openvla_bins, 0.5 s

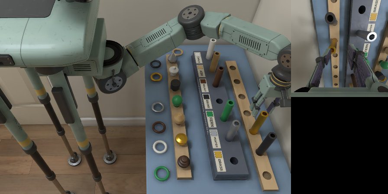R 407 41 884, -1 63 78, -100 1 -2, 45. Base. Camera 901, 0 -62 -78

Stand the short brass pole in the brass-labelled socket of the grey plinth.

142 129 137 128 128 128 96 128 128 128
